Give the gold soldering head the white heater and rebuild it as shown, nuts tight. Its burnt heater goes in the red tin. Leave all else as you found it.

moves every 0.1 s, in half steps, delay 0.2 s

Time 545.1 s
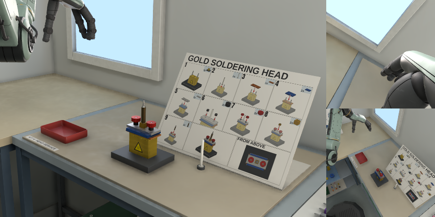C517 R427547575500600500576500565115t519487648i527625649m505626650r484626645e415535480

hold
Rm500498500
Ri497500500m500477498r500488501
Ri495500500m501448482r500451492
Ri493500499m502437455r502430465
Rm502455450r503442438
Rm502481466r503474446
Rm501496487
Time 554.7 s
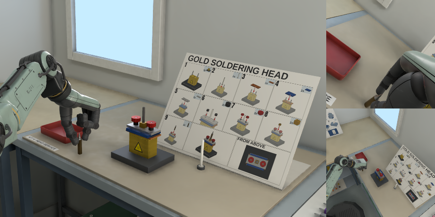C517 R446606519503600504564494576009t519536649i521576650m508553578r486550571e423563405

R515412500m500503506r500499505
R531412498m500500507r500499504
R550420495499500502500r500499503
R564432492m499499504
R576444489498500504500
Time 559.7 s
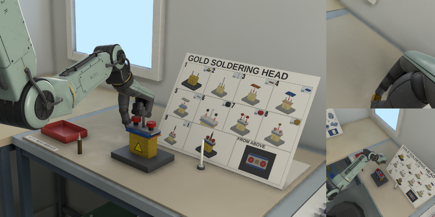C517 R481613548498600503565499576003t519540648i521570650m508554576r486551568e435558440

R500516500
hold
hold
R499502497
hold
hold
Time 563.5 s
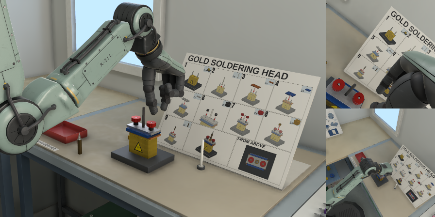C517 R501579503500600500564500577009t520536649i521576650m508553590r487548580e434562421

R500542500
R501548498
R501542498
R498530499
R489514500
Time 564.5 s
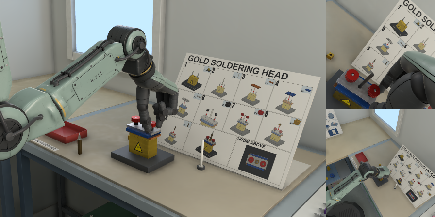C517 R496591505500600500565499576012t520536649i520581651m508553590r487548580e428563416

R486500522i502490498
R513500525i502489498
R531498509
R536500487i500501500
R543500485i499503501
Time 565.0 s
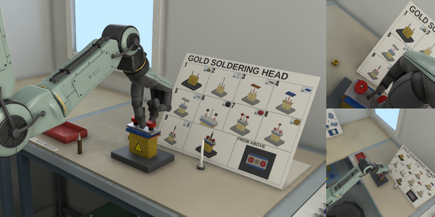C517 R495592510500600500564500577010t522534649i522573649m508553590r487548580e430563419

R543500490t495507499
R515500480t496511498
R478500469t499510498
R460500486t500502500
R463498511t501498501
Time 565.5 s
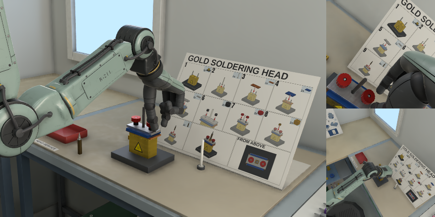C517 R500592504500600500564500577007t518538648i521576650m508553590r487548580e430563417

R464498518498500499500
R466502518i501493498
R488502523i502489498
R513500525i501489497
R531498509i501494498
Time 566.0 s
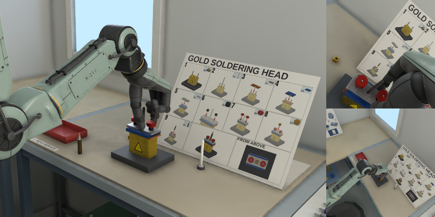C517 R493592509501600500564500577010t519537649i521578650m508553590r487548580e428563417

R536500487i500501500
R543500485t497503499
R545500491t495507498i499503501
R515498480t496510498
R476500470t499508498
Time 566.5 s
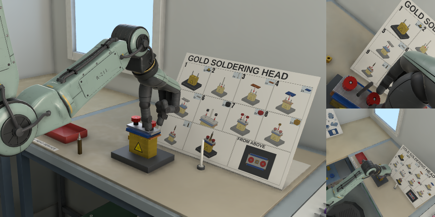C517 R502591507500600500564500577013t519532650i521575650m508553590r487548580e432562421

R460500486t501501499
R463498511t502499500
R464500518t501498501
R467502517i501493499
R488502523i501489498
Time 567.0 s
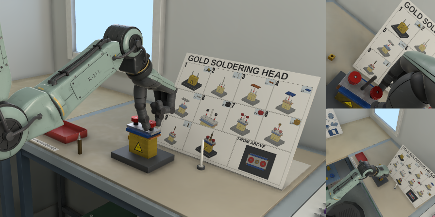C517 R495591506501600500565499576012t519537648i519585651m508553590r487548580e428563416

R513500527i502488498
R529498508
R536500487i500501500
R543500485
R545500491
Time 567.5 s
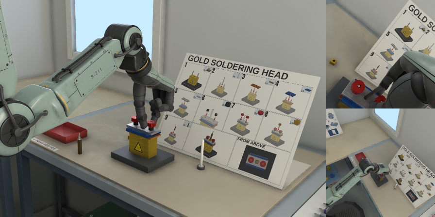C517 R497591509500600500564500577012t523531650i521573649m508553590r487548580e431563420

R514498482t497509498
R477500471t499508498
R461500484t500502499
R463498511t501499500
R464500519i500499500
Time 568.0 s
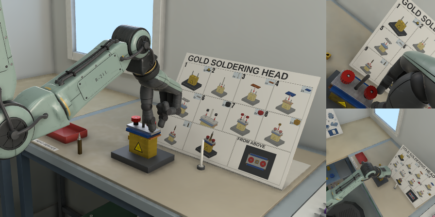C517 R498591504501600500564500576007t518539648i521577650m508553590r487548580e429563417

R466502518i501493499
R486502522i501490499
R513500525i501489498
R531498509i501493499
R536500487i500500499
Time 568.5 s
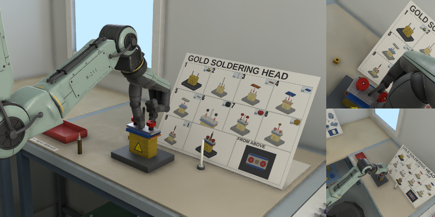C517 R494591510501600500564500577008t519537648i521575650m508553590r487548580e430563419

R543500485i499503501
R545500491t495506499
R514500482t496510498
R476500470t499508499
R461498484t501501500
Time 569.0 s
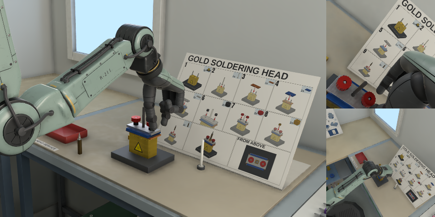C517 R502591506500600500564500577009t518536649i521576651m508553590r487548580e432563420

R464498509
R464500519i500499499
R466502518i501493498
R488502523i502489497
R513500525t500499500i502489497
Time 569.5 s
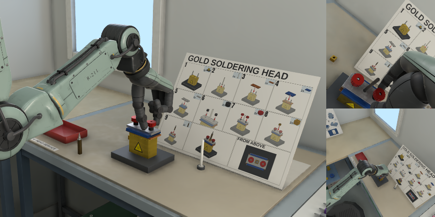C517 R493591507501600500565500576012t519537649i520583651m508553590r487548580e428563416

R529498508i501493498
R536500487i499500501
R543500485i499503501
R545500491t496506499
R524500484t497510498
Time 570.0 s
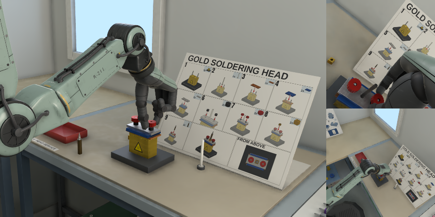C517 R499591508500600500564500577015t521529650i521574650m508553590r487548580e431563420

R496500472t499508499
R487498475t501501500
hold
Rt501498500
hold
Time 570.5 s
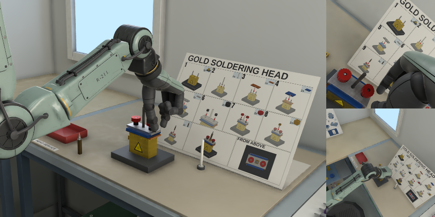C517 R501591503501600500564500577007t519538649i521575650m508553590r487548580e430563418

Rt500499500
hold
hold
hold
R490500498
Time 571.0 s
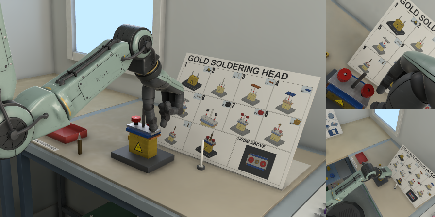C517 R501591503500600500564500577008t519537648i521575650m508553590r487548580e430563418

R480502500
R472502510
R470498520
R465498520i500498500
R465502516
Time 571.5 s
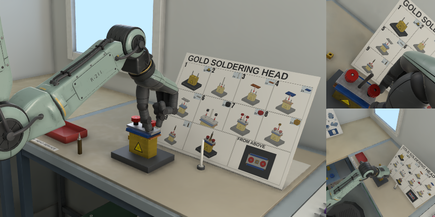C517 R496591505501600500565500576011t519537648i520582651m508553590r487548580e429563417

R486502522i501490499
R513500525i502489498
R532498507i501493499
R536500487i500501500
R543500485
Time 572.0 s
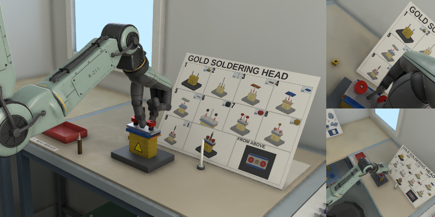C517 R495591510500600500564500577010t522534649i521573650m508553590r487548580e430563420

R543500490t495507499
R514498482t496510498
R477500471t499509498i500501500
R461500484t501501500
R464498509
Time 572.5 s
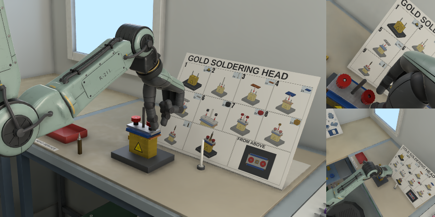C517 R500591504500600500564500577007t518538648i521575650m508553590r487548580e430563418

R464500519t501498501
R466502518i501493499
R488502523i501489498
R513500525i501488498
R529498508
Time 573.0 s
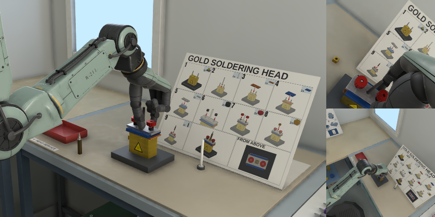C517 R493591509501600500564500577010t519537649i520578651m508553590r487548580e428563417

R536500487i500501500
R543500485
R545500491t496506498
R514498482t497509497i500502500
R476500470t499508498
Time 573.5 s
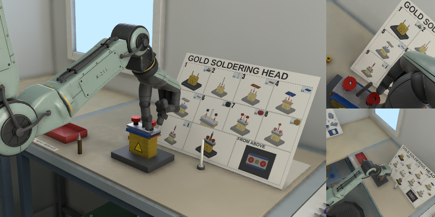C517 R502591507500600500564500577013t519532650i521575650m508553590r487548580e432562421

R460500486t500501500
R463498511t501499501
R464500519t501498501i500498500
R467502517i501492499
R489502521i501489499
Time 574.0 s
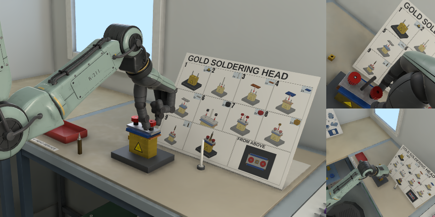C517 R494591506501600500565499576012t519537649i519584651m508553590r487548580e428563416

R513500525i501488498
R529498508i501492499
R535500489i500500499
R542500487i500503500
R545500491t495506498i499504500
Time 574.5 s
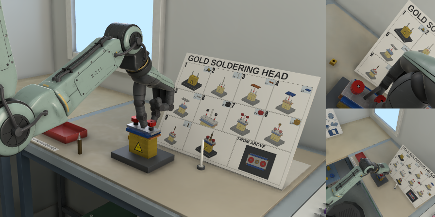C517 R497591509500600500564500577012t523531650i521572650m508553590r487548580e431563420

R515500480t496510498
R477500471t499509498
R460500486t501502500
R461498510t501499500
R464500518i500499500
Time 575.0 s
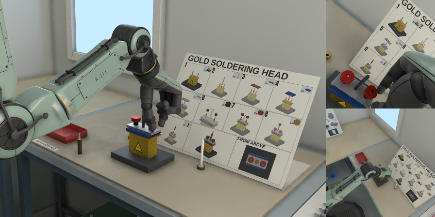C517 R498591504501600500564500576007t518539648i521577650m508553590r487548580e429563417

R467502517t501498500i501492499
R488502523i502489499
R513500527i502488498
R529498508
R536500487i500501500
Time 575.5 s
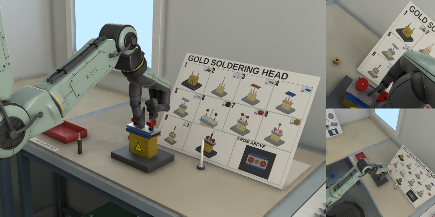C517 R494591510501600500564500577008t520537648i521574650m508553590r487548580e430563419

R543500485t497502500i499503501
R546500489t495506500
R525500482t496510498
R496500472t499508499i500501500
R488498478t500501500
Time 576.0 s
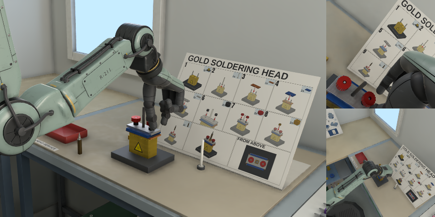C517 R503591506500600500564500577009t519536649i521575650m508553590r487548580e432562420

R491498490t501499500
Rt501498500
hold
hold
hold
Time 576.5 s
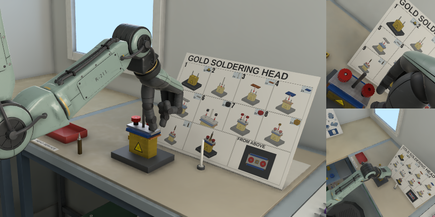C517 R501591503500600500564500577008t519537649i521576650m508553590r487548580e430563418

R488498497
R479498498
R475500509
R472500521
R465500522
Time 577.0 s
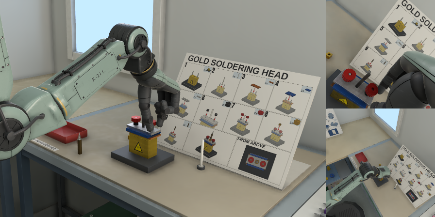C517 R498591504501600500565500576009t519537649i520577651m508553590r487548580e429563417

R463502517i501494499
R485502520i501491498
R515500526i501489498
R533498509i501493498
R538500488i500499500
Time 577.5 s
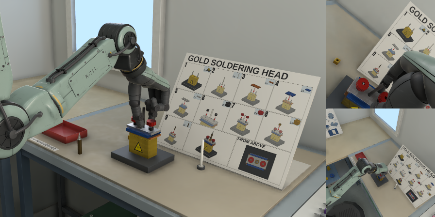C517 R494591510501600500564500577008t519536649i521575650m508553590r487548580e430563419

R543500485i499503501
R544500488t495507499
R510500480t499510498i500502500
R476500470
R460500486t501501500
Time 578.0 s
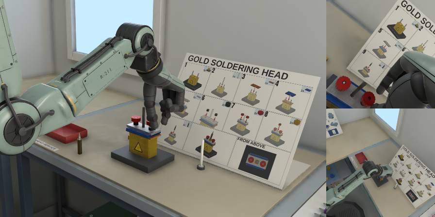C517 R502591506500600500564500577008t519537649i521575650m508553590r487548580e432563420

R463498511t501496500i500503500
R464500518t501493501i500504500
R468502515499500502500t500494500i500499499
R487502516t500496500
R506500516i500497499
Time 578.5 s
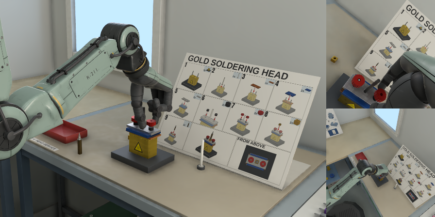C517 R492591507500600500565500576017t519533649i520584651m508553590r487548580e428563416

R517496507500506500500
R519496497502512501500
R514496493503514499500
R510496491501512498500t500501500
R505498493t500504500i500497500
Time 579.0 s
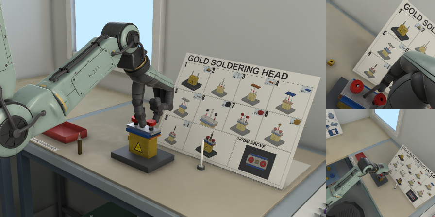C517 R496590508500600501570499571017t519531648i520581650m508553590r487548580e429563418

R503498499500498500500
R502500501500496500500t500504500i500497500
R500500500500496500500t500504500i500497500
R500500500500494500500t500499500i500497500
R500500500500490500500i500496500
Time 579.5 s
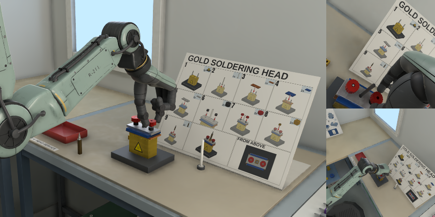C517 R496590507501600501570499571011t519535649i521578650m508553590r487548580e429563418

R500500500500484500500t500503499i500498499
R500500500500480500500t501510498i501493498m500500497r500500498
R500496500500482500500t502515496i502488496m500499496r500500496
R500494500500486500500t501515496i502487496
R500496500500492500500m500500496r500500496
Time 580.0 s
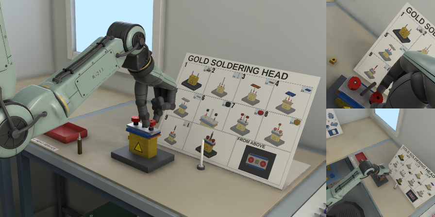C517 R496589508501600501559499581009t519536648i521576649m508553587r487548578e430563418

R500498500m500500496r500500497
Rm500500496r500500497
Rm500500496r500501497
hold
Rt503513496m500500496r500501497
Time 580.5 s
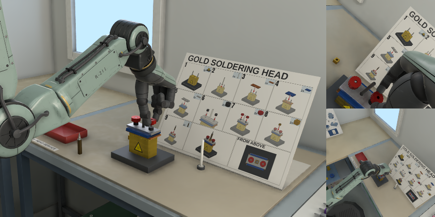C517 R496589507501600501556499583008t519537648i521576649m508552581r487549572e431563419

R500496500
R500480500m500501497r500501497
R500466500
R503472497
R508488490500502500500t501513497m500501499r500502499
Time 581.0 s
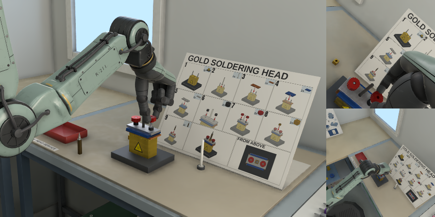C517 R496585507501600501556499583009t520537648i521576649m508553577r487550568e432563420

R522510474500504500500
R533532457500506500500
R542552446500508500500
R547564444500508500500
R545578445498508499500
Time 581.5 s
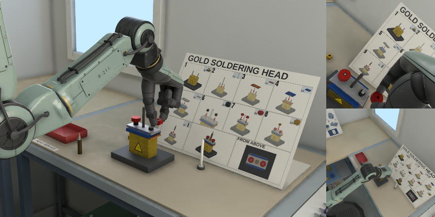C517 R503590499501600501560499580009t519537648i521576649m508554576r487552567e430563416

R540584452499508497500
R528584464501506498500
R518578477
R509560489
R501540498
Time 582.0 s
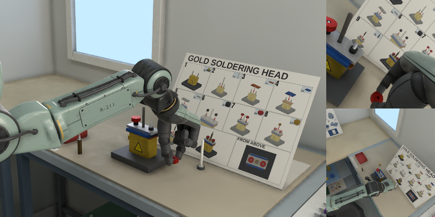C517 R513612487500600501564499577009t519537648i521576649m508554576r487552567e426563412

R500520500
hold
hold
R497500501t501510497i501490497
R499502502t500503499i500497499
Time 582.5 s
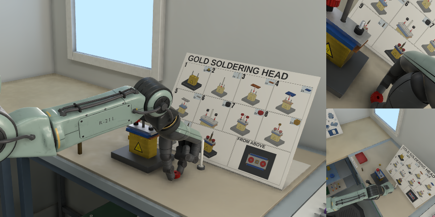C517 R513617487501600501564499577009t519537648i521576649m508554576r487552567e426563412

R500502500t500499500i500501500
hold
Ri500501500
R500500500t500499500
R500498500t500497500i499503500
R500492500t500495500i499504500
R500476500m500500501r500499501
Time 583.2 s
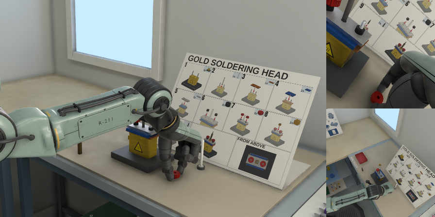C517 R513617487501600501564499577013t519534648i520578649m508554576r487552567e426563412

R499458502t501502500i500500501m500498514r500496513
R492438508498502499500t501505500i500497500
R485422515497502497500i501496500
R477414523495500496500t501500500i500498500
R470416531493498495500t501504499i501494499m500500499r500500499
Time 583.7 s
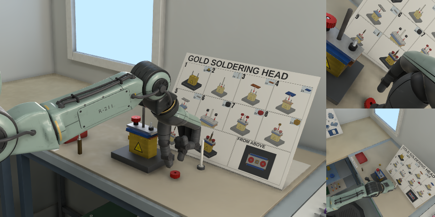C517 R511604489503600500565498576012t519535648i520579650m508552589r487548580e426563412

R461422540492500492500t500501500i500498500m499500500r500501500
R456428549490500492500t500502500i500497500
R450434553490500492500t500506499i501493499m500500498r500500498
R446442557490500492500t500500501i500500501m500500501r500499500
R440452561489500489500t499498501i499502501
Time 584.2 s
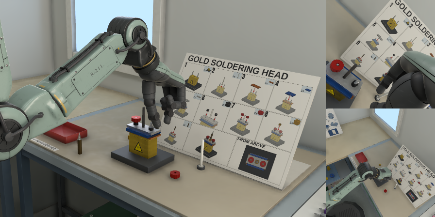C517 R501582500510599493565499576006t520538648i521574650m508552589r487549579e430563418

R436460564488500488500r500500501
R436476564488498488500
R440490561489498489500
R455508546492500492500
R472520530495500496500
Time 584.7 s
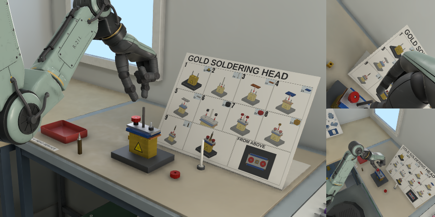C517 R484574517522596482564500576008t519536649i521575651m508552590r487548579e431561431

R486526514
R496524505
R500516500
hold
hold
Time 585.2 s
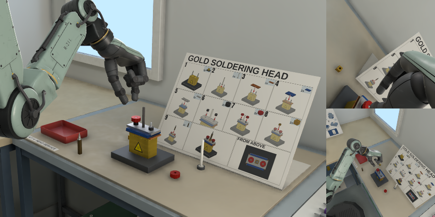C517 R480579521523595480565500576008t519536649i521575651m508552590r487548579e430561432

hold
R500514500
R500528500
R498542499
R500548500
R500542500
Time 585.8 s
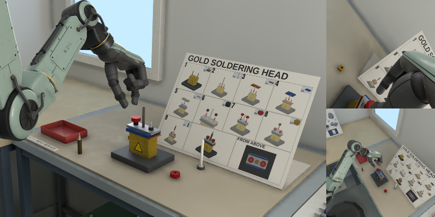C517 R480583521523595480565500576008t519536649i521575651m508552590r487548579e429561430

R503530499
R511516500
R520504500
R525500491
R530500480
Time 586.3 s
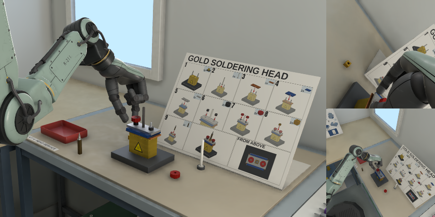C517 R482592521523595480564500576009t519536649i521575651m508552590r487548579e429562428

R535500480
R537500483t494504499
R516500478t495508498
R485500474t497509498
R467500491t500503499
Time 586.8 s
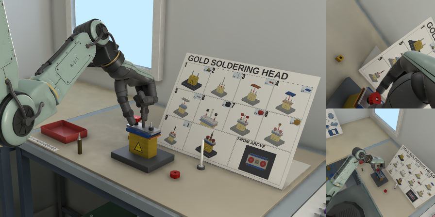C517 R489592516523595480565500576012t519532649i521575651m508552590r487548579e429562425

R464498513t501500500
R459500515i501497499
R457500510t501498501i501492498
R488500519i502488497
R523500529i501488497
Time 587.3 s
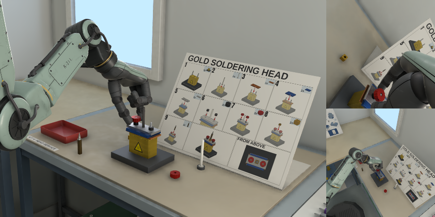C517 R481592516524595480565500576012t519538648i520585652m508552590r487548579e427562423

R536498513
R537500489i500501501
R536500482i500503501
R536500482t496506499
R514500478t496509498i499502500
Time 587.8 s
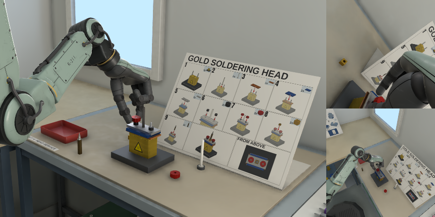C517 R486591518523595480564501576014t523530650i521574650m508552590r487548579e429562427

R485500474t498510498
R469500491t500503499
R464498513t501499500
R457500515
R456502512i501492499
